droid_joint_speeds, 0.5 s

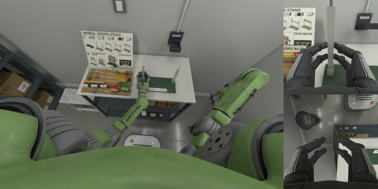R joints 40 -16 75 52 123 144 -7, 398 -466 154, 0 0 -100, 0 100 0, 24, tips 18 -20 147, 18 20 147, -18 20 147, -18 -20 147. L joints -31 -6 17 62 55 42 17, 619 29 105, 100 2 0, 2 -100 -2, 9, tips 19 12 145, 18 -13 145, -18 -12 146, -18 13 146. Torso joints 803. Base. Head 4 63. Camera 95 3 789, 44 3 -90, 7 -100 0

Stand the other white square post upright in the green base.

[0.00, 0.00, 0.00, 0.00, 0.00, 0.00, 0.00, 0.80, 0.000, 0.000, 0.000, 0.000, 0.000, 0.000, 0.000, 0.000, 0.000, 0.000, 0.000, 0.000, 0.00, 0.07, -0.08, -0.08, -0.11, 0.04, 0.12, 1.00, 0.000, 0.000, 0.000, 0.000, 0.000, 0.000, 0.000, 0.000, 0.000, 0.000, 0.000, 0.000, 0.000, 0.000, 0.000, 0.000, 0.00, 0.00]
